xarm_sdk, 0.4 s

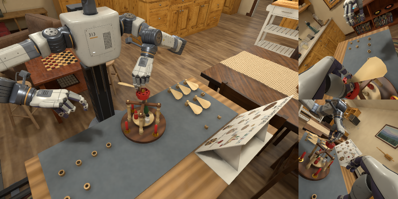R 517 -305 291, 19 36 -91, 43 81 41, 70, tips 15 4 124, 24 89 125, 7 89 126, -10 40 66, -21 39 60. L 515 -16 270, 0 -5 -100, -54 84 -4, 0, tips 15 -36 124, 16 -58 125, 6 -44 63, -10 -42 56, -22 -42 51. Base. Camera 1019 -356 746, -57 46 -68, 61 79 2
right.set_servo_cartesian([517.2, -305.2, 291.4, 156.0, 0.2, 152.0])
right.set_gripper_position(621)
right.move_thumb(14.6, 4.3, 124.3)
right.move_index(23.6, 89.5, 125.3)
right.move_middle(6.6, 89.3, 125.6)
right.move_ring(-9.7, 39.8, 66.0)
right.move_little(-20.9, 38.7, 59.9)
left.set_servo_cartesian([515.3, -16.4, 269.5, -177.5, -1.7, -147.4])
left.set_gripper_position(0)
left.move_thumb(15.1, -36.3, 124.1)
left.move_index(15.8, -58.2, 124.9)
left.move_middle(6.4, -44.1, 63.0)
left.move_ring(-9.6, -42.1, 56.1)
left.move_little(-21.7, -41.5, 51.2)
base.move(0.0, 0.0, 0.0)

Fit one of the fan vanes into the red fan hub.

right.set_servo_cartesian([517.3, -305.0, 291.4, 156.0, 0.2, 152.0])
right.move_thumb(14.6, 3.7, 124.4)
right.move_index(23.6, 90.1, 125.3)
right.move_middle(6.6, 89.1, 125.6)
right.move_ring(-9.7, 39.9, 66.0)
right.move_little(-20.7, 38.6, 59.9)
left.set_servo_cartesian([515.3, -16.4, 266.5, -177.5, -1.7, -147.4])
left.move_thumb(15.1, -42.3, 122.1)
left.move_index(16.8, -52.2, 122.9)
left.move_middle(6.3, -44.1, 62.9)
left.move_ring(-9.7, -42.3, 55.8)
left.move_little(-21.4, -41.6, 51.3)
